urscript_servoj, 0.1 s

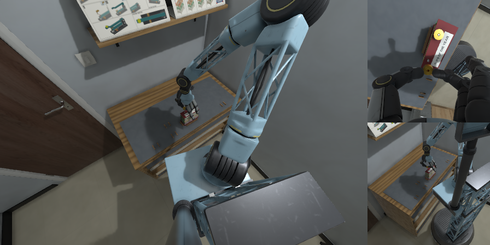R joints 43 38 54 131 -53 37 -164, 534 20 993, -1 1 -100, -81 -58 0, 17, tips 0 -23 158, 30 95 176, 0 18 160, -30 102 174. Torso joints 602. Base. Camera 4 184 1736, 48 -14 -86, -28 -96 0
servoj([0.7474, 0.6595, 0.9346, 2.2880, -0.9291, 0.6510, -2.8706])
rq_move(226)
set_thumb([0.000, -0.023, 0.158])
set_index([0.030, 0.095, 0.176])
set_middle([0.000, 0.018, 0.160])
set_ring([-0.030, 0.102, 0.174])
set_torso([0.602])
set_base([0.000, 0.000, 0.0000])

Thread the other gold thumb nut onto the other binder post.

servoj([0.7707, 0.6767, 0.9631, 2.2871, -0.9664, 0.6707, -2.8641])
rq_move(251)
set_thumb([0.000, -0.019, 0.156])
set_middle([0.000, 0.012, 0.158])
set_ring([-0.030, 0.108, 0.170])
set_base([0.000, 0.000, -0.0005])
